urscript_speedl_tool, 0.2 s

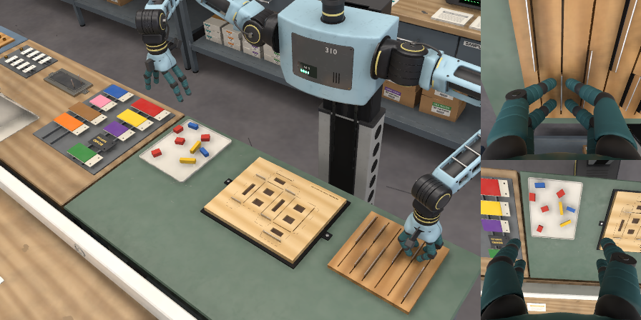R -306 829 1235, 0 100 0, 81 0 -58, 112, tips 19 -66 131, 19 66 131, -19 66 131, -19 -66 131. L 353 1091 780, 0 100 0, -76 0 65, 12, tips 18 14 131, 19 -14 131, -19 -14 131, -19 14 131. Base. Camera 1124, -7 68 73, 99 10 0

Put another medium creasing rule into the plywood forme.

speedl(in_tool([0.000, 0.000, 0.000, 0.00, 0.00, 0.00]), a=5) # right
rq_move(0) # right
set_thumb([0.000, 0.000, 0.000]) # right
set_index([0.000, 0.000, 0.000]) # right
set_middle([0.000, 0.000, 0.000]) # right
set_ring([0.000, 0.000, 0.000]) # right
speedl(in_tool([-0.004, 0.001, 0.005, 0.00, 0.00, 0.00]), a=5) # left
rq_move(227) # left
set_thumb([0.000, 0.000, 0.000]) # left
set_index([0.000, 0.000, 0.000]) # left
set_middle([0.000, 0.000, 0.000]) # left
set_ring([0.000, 0.000, 0.000]) # left
set_base([0.000, 0.000, 0.00])
